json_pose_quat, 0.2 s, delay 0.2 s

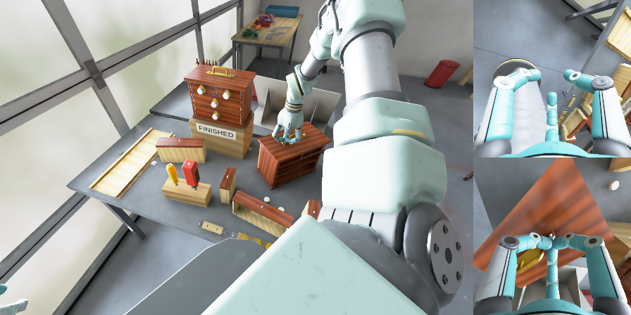R 400 -570 993, 0 1 -100, 100 9 0, 0, tips 0 -9 132, 7 4 132, -7 4 132. L 405 269 1050, 28 -14 -95, 95 -8 29, 43, tips 0 30 147, 26 -15 147, -26 -15 147. Base. Head -40 47. Camera 86 -52 1511, 52 -44 -73, -64 -77 0
{"right": {"position": [0.400, -0.570, 0.993], "rotation": [0.003, -0.674, -0.739, -0.001], "gripper": 0.000, "thumb": [0.000, -0.009, 0.132], "index": [0.007, 0.004, 0.132], "middle": [-0.007, 0.004, 0.132]}, "left": {"position": [0.405, 0.269, 1.050], "rotation": [0.148, 0.732, 0.663, 0.057], "gripper": 0.043, "thumb": [0.000, 0.030, 0.147], "index": [0.026, -0.015, 0.147], "middle": [-0.026, -0.015, 0.147]}, "base": [0.000, 0.000, 0.000], "head": [-0.698, 0.820]}

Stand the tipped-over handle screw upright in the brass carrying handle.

{"right": {"position": [0.401, -0.570, 0.987], "thumb": [0.000, -0.006, 0.131], "index": [0.004, 0.002, 0.130], "middle": [-0.004, 0.002, 0.130]}, "left": {"thumb": [0.000, 0.029, 0.146], "middle": [-0.026, -0.015, 0.146]}, "head": [-0.696, 0.820]}
